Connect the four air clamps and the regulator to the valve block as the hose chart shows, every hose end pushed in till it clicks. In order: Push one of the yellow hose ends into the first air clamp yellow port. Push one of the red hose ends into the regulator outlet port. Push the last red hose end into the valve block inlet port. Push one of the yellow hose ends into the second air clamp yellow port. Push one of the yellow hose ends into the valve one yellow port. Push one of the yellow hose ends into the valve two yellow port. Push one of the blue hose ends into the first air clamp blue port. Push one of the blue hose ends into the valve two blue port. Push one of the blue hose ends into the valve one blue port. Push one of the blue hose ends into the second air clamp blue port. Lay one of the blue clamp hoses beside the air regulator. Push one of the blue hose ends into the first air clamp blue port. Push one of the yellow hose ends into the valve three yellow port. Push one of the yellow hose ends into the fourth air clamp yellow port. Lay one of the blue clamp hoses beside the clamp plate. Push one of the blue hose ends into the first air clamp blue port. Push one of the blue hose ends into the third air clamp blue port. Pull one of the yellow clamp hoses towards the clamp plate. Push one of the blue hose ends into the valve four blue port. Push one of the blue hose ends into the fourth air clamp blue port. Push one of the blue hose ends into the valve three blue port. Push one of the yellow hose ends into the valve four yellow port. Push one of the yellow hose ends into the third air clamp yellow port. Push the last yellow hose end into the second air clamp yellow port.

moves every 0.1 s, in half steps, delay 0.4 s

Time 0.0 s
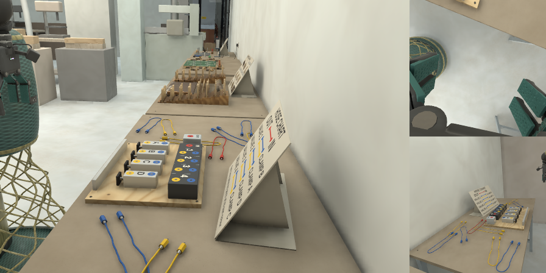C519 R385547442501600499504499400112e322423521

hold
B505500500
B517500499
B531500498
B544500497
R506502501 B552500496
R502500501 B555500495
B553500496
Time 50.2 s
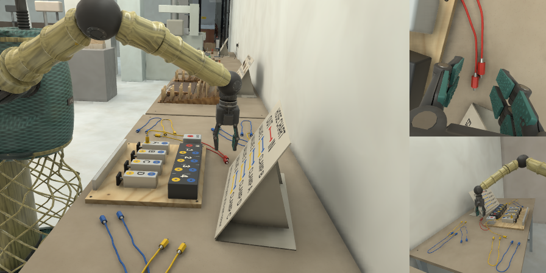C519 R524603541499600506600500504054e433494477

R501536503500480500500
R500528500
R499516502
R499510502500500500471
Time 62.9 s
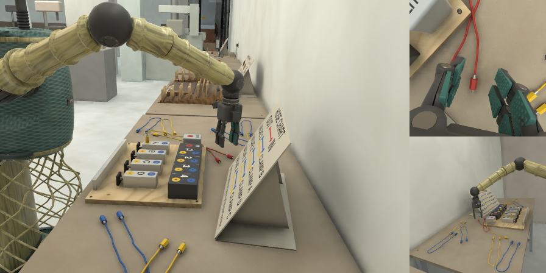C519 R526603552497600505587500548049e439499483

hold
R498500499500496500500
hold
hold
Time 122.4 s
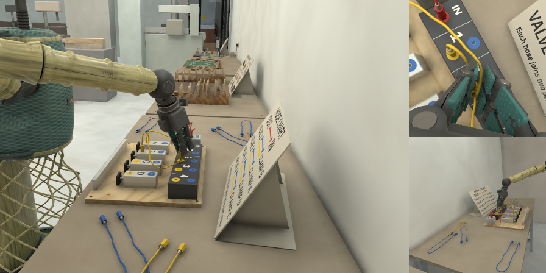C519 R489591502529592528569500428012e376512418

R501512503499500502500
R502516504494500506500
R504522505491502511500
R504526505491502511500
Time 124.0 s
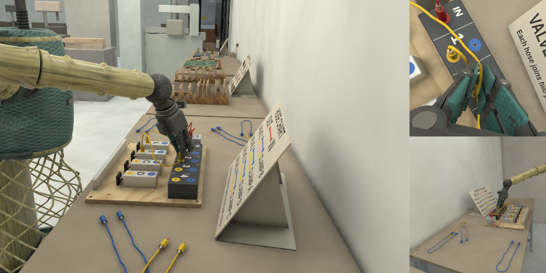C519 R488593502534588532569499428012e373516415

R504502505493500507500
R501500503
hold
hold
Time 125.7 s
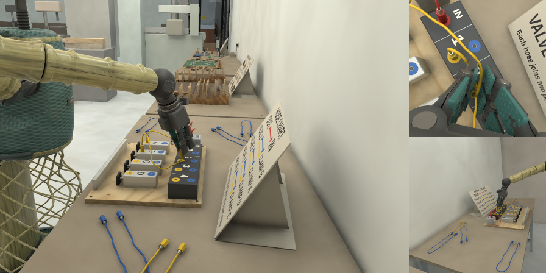C519 R488590503529592528569500428012e376512418

hold
hold
R497506498501500498500
R493512496502500497500e488520488
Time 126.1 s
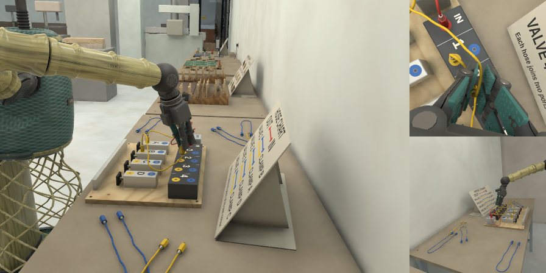C519 R489588504527592527569501428012e378509420

R493516496502502497500
R495514497
R493508496
R493502493
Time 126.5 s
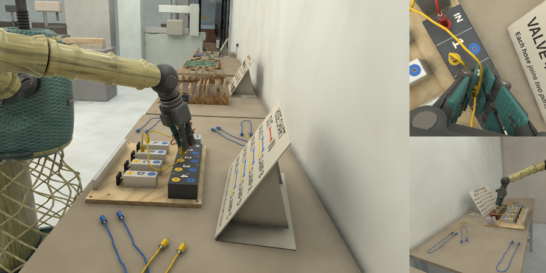C519 R489589503528592527569500428012e377511419

R500500488
R512500488
R519500500
R518500513
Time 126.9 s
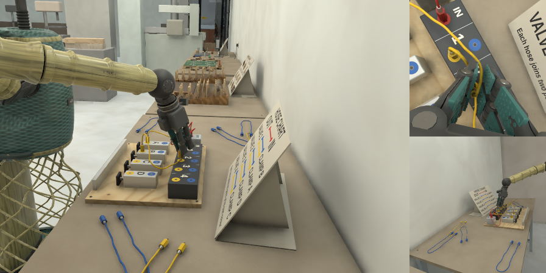C519 R488591502529592528569500427012e376512418

R507500523
R496498526
R486498519501500498500
R478498510
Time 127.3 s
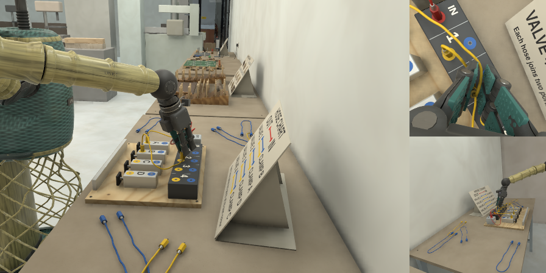C519 R490591501529592528569500427012e377512418

R475500499
R480500487
R492500479e481520486
R502498478e489518491
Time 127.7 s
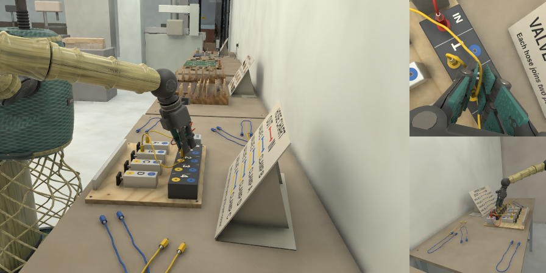C519 R489591505529591528569500427012e379510420

R512500488
R518498502
R512496512
R502496513
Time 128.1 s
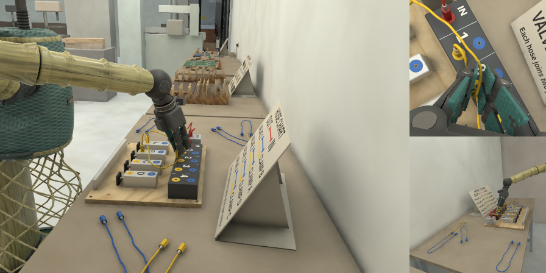C519 R486591502529591528569500427012e374513417

R498498508
hold
R501506503
R501512503499500502500
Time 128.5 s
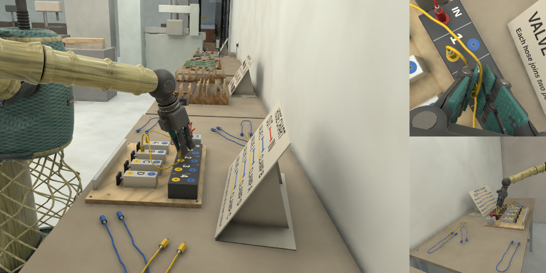C519 R488591502529592528569500427012e376513418

R502518504494500506500
R502522504491500511500
R504526505491500511500
R502530504493500507500
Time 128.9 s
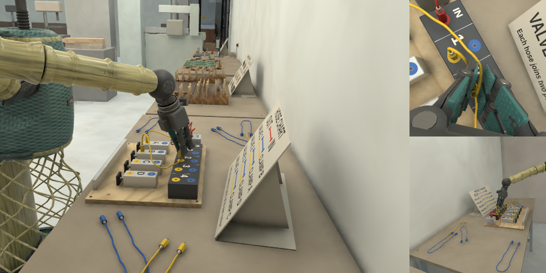C519 R488592503529591528569500427012e376512418

R499528502500500500500
R497524498509500494500
R495524497512500491500
R494524494512500491500
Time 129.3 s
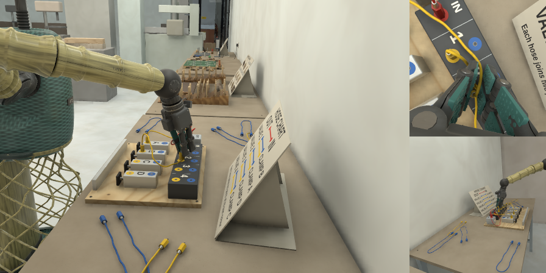C519 R489593504523595522569500428012e382508422

R495520497512500491500
R495520497512500491500
R496520495512500491500
R496518495511502493500
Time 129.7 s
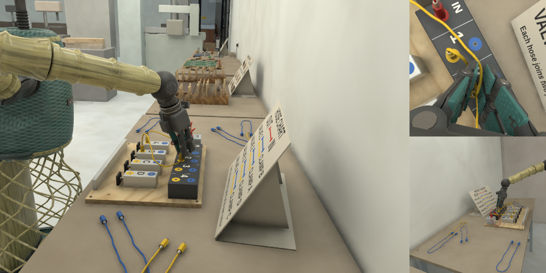C519 R488594503529592527569499428012e378511419

R500514500501502503500
R502508504493500512500
R504504505490500513500
R502500504493500507500e522484514
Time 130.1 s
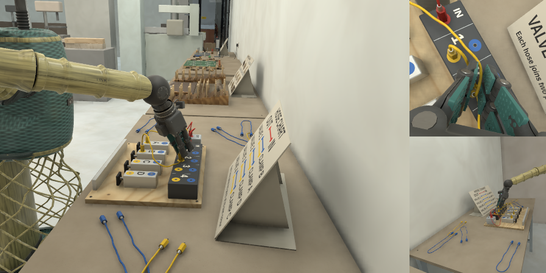C519 R488593502535588533569499428012e373516415

R501500503
R499500502499500502500
hold
hold
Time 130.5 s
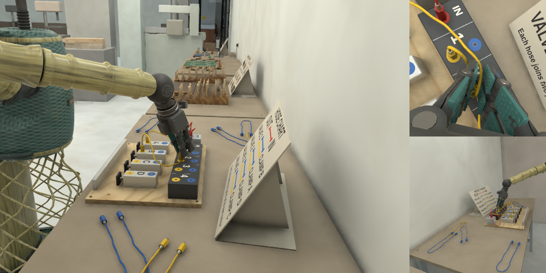C519 R488593503530591529569500428012e375513417

R499498502
R499496502
hold
hold
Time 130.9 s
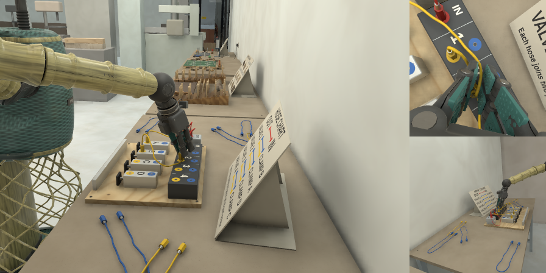C519 R488593503530591528569500428012e376513418

R499486502
R499476502499500502500
R502470504
R506476509496500502500
R506486506
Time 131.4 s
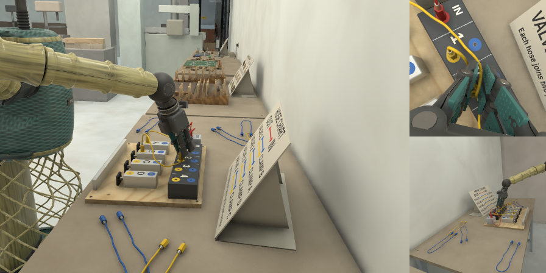C519 R488593503529591528569500428012e377513418

hold
hold
hold
hold
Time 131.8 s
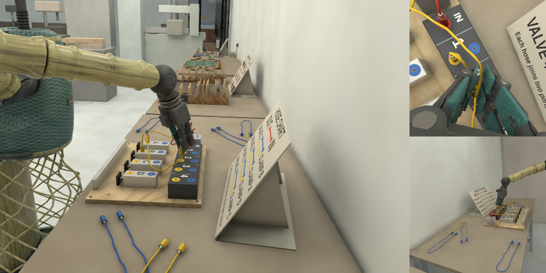C519 R489588504528592527569500428012e377510419

hold
hold
R498502499
R497504498501500498500
